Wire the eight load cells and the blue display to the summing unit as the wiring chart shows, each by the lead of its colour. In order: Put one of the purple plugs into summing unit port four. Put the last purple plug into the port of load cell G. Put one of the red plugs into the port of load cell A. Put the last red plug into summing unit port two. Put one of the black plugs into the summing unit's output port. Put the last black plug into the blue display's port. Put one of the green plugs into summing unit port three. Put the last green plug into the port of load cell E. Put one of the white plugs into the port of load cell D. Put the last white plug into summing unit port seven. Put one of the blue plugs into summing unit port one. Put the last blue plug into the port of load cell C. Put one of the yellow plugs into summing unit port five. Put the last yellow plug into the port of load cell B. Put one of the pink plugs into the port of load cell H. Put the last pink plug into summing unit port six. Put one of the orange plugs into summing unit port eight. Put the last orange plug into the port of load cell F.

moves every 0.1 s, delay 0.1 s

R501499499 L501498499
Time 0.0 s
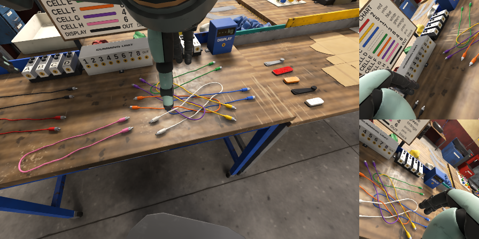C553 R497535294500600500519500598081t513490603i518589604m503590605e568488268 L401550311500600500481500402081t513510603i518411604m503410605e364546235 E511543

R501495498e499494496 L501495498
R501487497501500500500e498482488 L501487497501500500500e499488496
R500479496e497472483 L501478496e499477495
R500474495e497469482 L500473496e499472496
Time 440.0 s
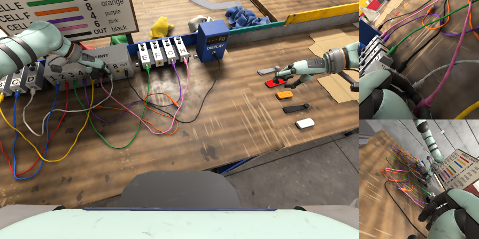C563 R579597329471595504406470514014t514521591i514558592m505536562e630549258 L418622359491600497404490474002t518472590i516452592m505462552e386558289 E500557

hold
hold
hold
Lt500490495i502511494
Lt501500500i500501500
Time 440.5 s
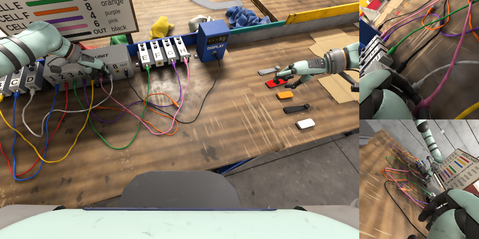C563 R579597329471596504406470514014t514521591i514558592m505536562e631549257 L419622358491600496404490473002t517471590i515452592m505462552e385557287 E500557

L499501497t500501500i500499500
Lt500502500i500498500
Lt500502499i500498499
Lt500503500i500497499
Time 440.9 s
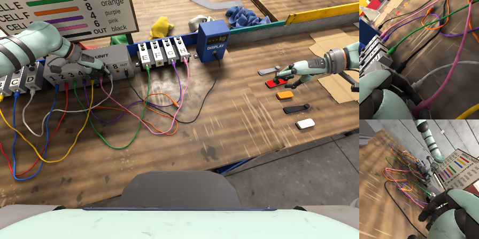C563 R579597329471596504406470514014t514521591i514558592m505536562e631549257 L419622358491599496404490473004t517473590i515451593m505462552e385557287 E500557

Lt499506500i499493499m500501504
Lt498506501m500502506
Lt497506501i499492500m500502506
Lt497505502i499493501m500500505
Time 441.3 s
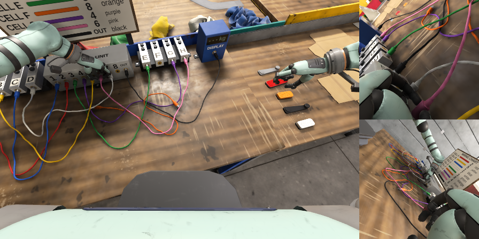C563 R579597329471596504406470514014t514521591i514558592m505536562e631549257 L418622358490599496404490473008t516476589i515449591m505463555e385557287 E500557

L501496497i499493501m500499504
L502487494t497503501m500499503
L504478487501500498500t499503500i499491501m500500502
L505474477502500495500t500499500i499496501
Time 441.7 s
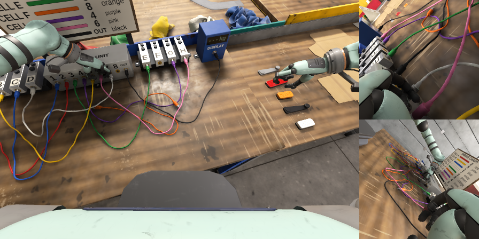C563 R579597329471596504406470514014t514521591i514558592m505536562e631549257 L419620357491599496404490473015t514481591i514443591m505463561e384555286 E500557

L505477472502500493500i500501500m500500501
L505482475501500494500t501498500
L503489484501500496500
L501495493i500502500
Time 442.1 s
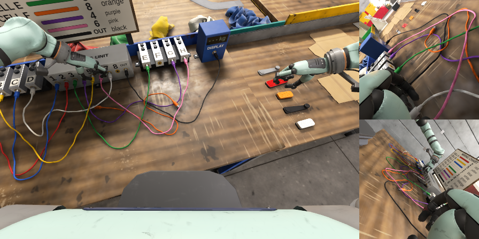C563 R579597329471596504406470514014t514521591i514558592m505536562e631549257 L422610347498600500404498473016t513480591i514440592m505464562e376550277 E500557

hold
hold
hold
hold
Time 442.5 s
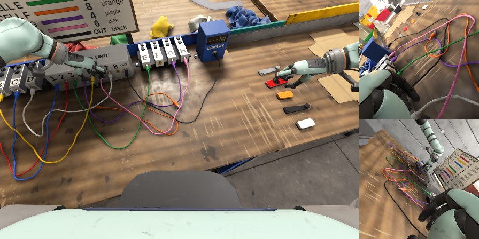C563 R579597329471596504406470514014t514521591i514558592m505536562e631549257 L422609346499600500404499473014t514479591i514442592m505463562e375549275 E500557

hold
L500499498
hold
hold
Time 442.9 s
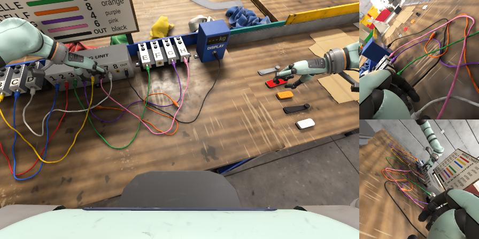C563 R579597329471596504406470514014t514521591i514558592m505536562e631549257 L422609346500600500404500473014t514479591i514442592m505463562e375549275 E500557

hold
B499505502
B497515506
L497499498500500499500 B495525511
R493496498 B493535515
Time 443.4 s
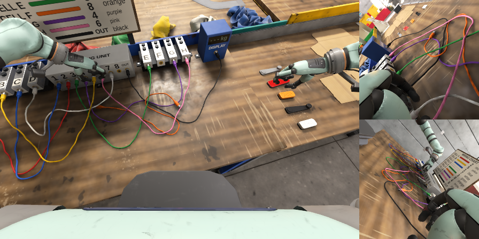C563 R578597329470595504406470514014t514521591i514558592m505536562e629549257 L421609345499600500404499473014t514479591i514442592m505463562e373549274 E500557

B491544518
B489551521
B487557524
B486562526
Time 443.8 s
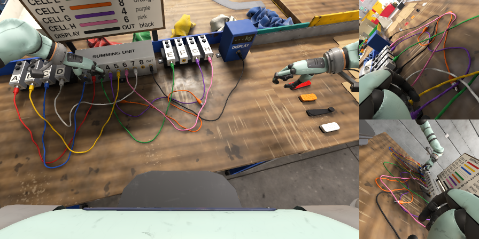C563 R579597329471596504406470514014t514521591i514558592m505536562e630549257 L421609345500600500404500473014t514479591i514442592m505463562e374549274 E500557

B486564527
B486565528
B486564528
B486561526
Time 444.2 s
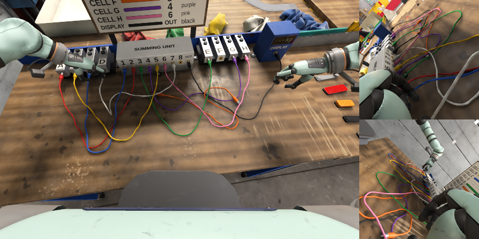C563 R579597329471596504406470514014t514521591i514558592m505536562e631549257 L422609345500600500404500473014t514479591i514442592m505463562e375549275 E500557

B487557524
B489551522
B491544518
B493535514
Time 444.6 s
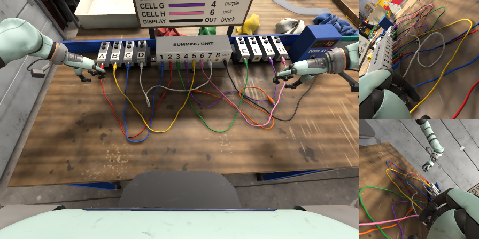C563 R580597329471596504405471514014t514521591i514558592m505536562e632549257 L422610345501600500404501473014t514479591i514442592m505463562e376549275 E500557

B495525511
B497515507
hold
hold
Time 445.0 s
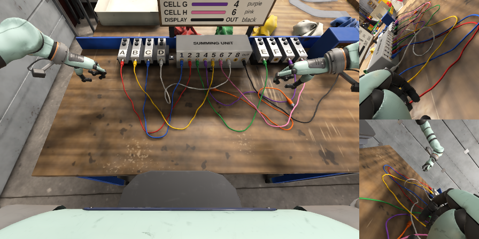C563 R580597329471596504405471514014t514521591i514558592m505536562e633549257 L423610346501600500404500473014t514479591i514442592m505463562e377549275 E500557

L505491495501500496500 B500500500
L506483491503499490500
L506478486504499486500
L508476484505499483500
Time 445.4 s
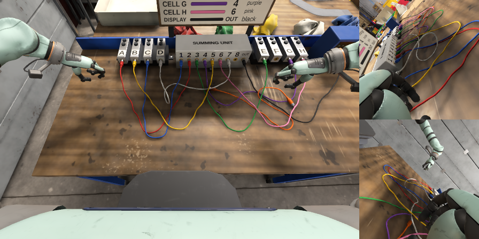C563 R579597329470595504406470514014t514521591i514558592m505536562e630549257 L423606344507600502404507472014t514479591i514442592m505463562e372549272 E500557

L508479487504499485500
L507484491503499489500e495506488
L505491496
hold
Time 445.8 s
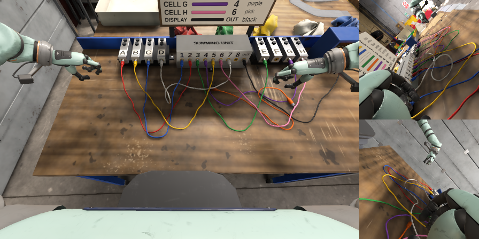C563 R579597329471596504406470514014t514521591i514558592m505536562e631549258 L428597339527596508408528472014t514479591i514442592m505463562e370549265 E500557

L500498499
hold
hold
R500499498499500500500
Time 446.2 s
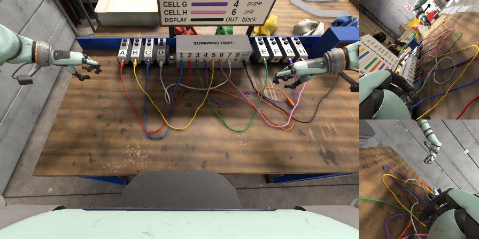C563 R579597329471596504406470514014t514521591i514558592m505536562e631549257 L428597339528596509409529472014t514479591i514442592m505463562e370549264 E500557

R500501496497501499500 L500499499
R500503493493502497500e500503500
R500504491489503495500e499504503
R500506489486505494500e499504503
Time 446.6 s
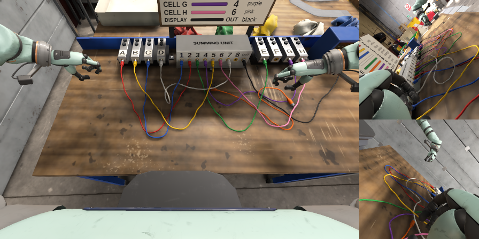C563 R579598328473596499405473517014t514521591i514558592m505536562e631549257 L428597339528596508409529472014t514479591i514442592m505463562e370549264 E500557

R501507486484507492500e499505502
R503509484481509489500e499506502
R504510484480512486500e499506502
R506511485479515484500e499507502
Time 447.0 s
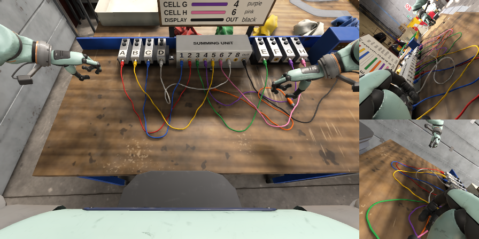C563 R580602321484596478406491532014t514521591i514558592m505536562e631551258 L428597339528596509409529472014t514479591i514442592m505463562e370549264 E500557

R508510487479518482500e498506505
R509510489480522479500e498507504
R510510491483526477500e498509503
R513509494486529475500e499508501
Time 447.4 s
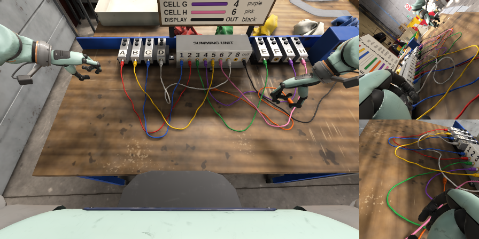C563 R584607315499587451420529553014t514521591i514558592m505536562e630554258 L428597339528596508409529472014t514479591i514442592m505463562e370549264 E500557

R514508497490532474500e499508501
R514506501495535474500e498508503
R515504505500537475500e498508502
R517503509504538476500e498509502
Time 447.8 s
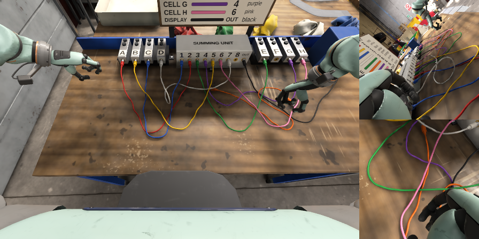C563 R590611314502577437470561573014t514521591i514558592m505536562e630557259 L428597339528596508409529472014t514479591i514442592m505463562e370549264 E500557

R517500512509538478500e498508502
R517498513513538479500e498508502
R517495514516536482500e498508501
R516493515518533485500e499507500
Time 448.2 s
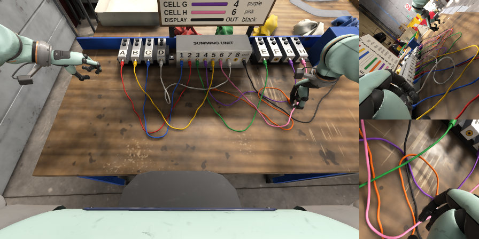C563 R598612319495585447536551578014t514521591i514558592m505536562e629560259 L428597339528596508409529472014t514479591i514442592m505463562e370549264 E500557

R515490514519530487500e498507502
R514489513519527489500e498507502
R512489512518523491500e498505502
R510489510517519493500e498504502
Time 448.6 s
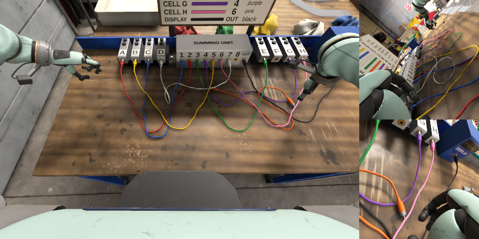C563 R605609327494597475576520561014t514521591i514558592m505536562e629562259 L428597339528596508409529472014t514479591i514442592m505463562e370549264 E500557

R508490507514515495500e499504501
R506492504511511496500e499504501
R503494502507507498500e499503501
R501496501503503499500
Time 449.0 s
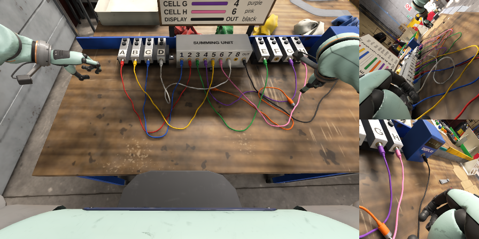C563 R608605331499600497590502544014t514521591i514558592m505536562e629563259 L428597339528596508409529472014t514479591i514442592m505463562e370549264 E500557

hold
R500499499
hold
hold
R501505500
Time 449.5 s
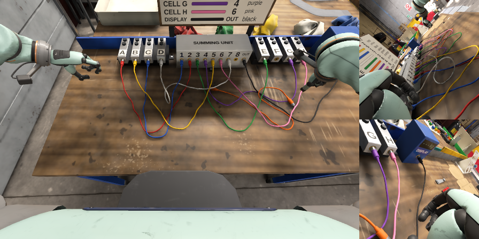C563 R609604332500600500591500541014t514521591i514558592m505536562e628564259 L428597339528596508409529472014t514479591i514442592m505463562e370549264 E500557

R501515501
R502525503
R503532505
R503534505
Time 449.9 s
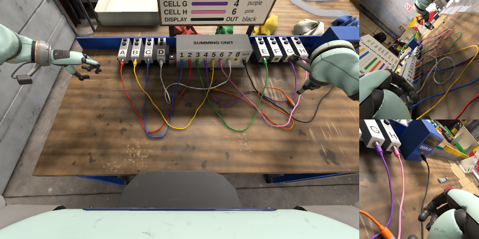C563 R609611333500600499591500541014t514521591i514558592m505536562e627568259 L428597339528596509409529472014t514479591i514442592m505463562e370549264 E500557

R502532504
R501526502
R501519500
R500515500
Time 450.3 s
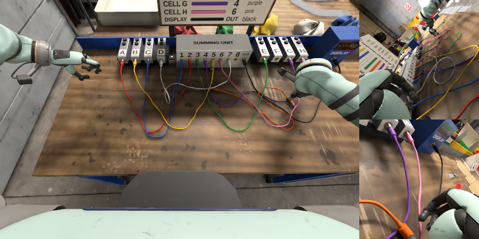C563 R610625335500600499591500541014t514521591i514558592m505536562e624576259 L428597339528596508409529472014t514479591i514442592m505463562e370549264 E500557

R500513500
R501509499
hold
hold
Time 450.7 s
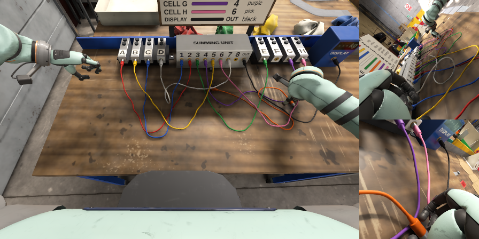C563 R610631336500600500591500541014t514521591i514558592m505536562e623579259 L428597339528596508409529472014t514479591i514442592m505463562e370549264 E500557

Rt500501500i500499500
Rt501505500i501495500
hold
Ri500495500
Ri500495500
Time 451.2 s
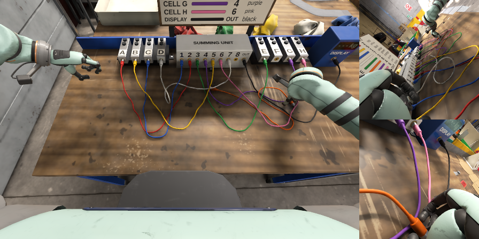C563 R611631335500600500591500541009t515524591i515554592m505536562e623579259 L428597339528596508409529472014t514479591i514442592m505463562e370549264 E500557

Rt500502500i500495500
Ri501495500
Ri500499500
Rt500506496i501493495m500500499
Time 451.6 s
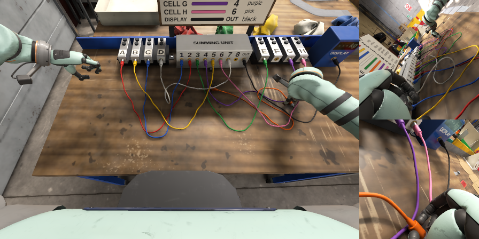C563 R611631335500600500591500541004t515526591i515550592m505536562e623579259 L428597339528596508409529472014t514479591i514442592m505463562e370549264 E500557

Rt501514492i503486490m500500497
Rt503521487i505480485
Rt502520488i504480486m500500497
Rm500500497
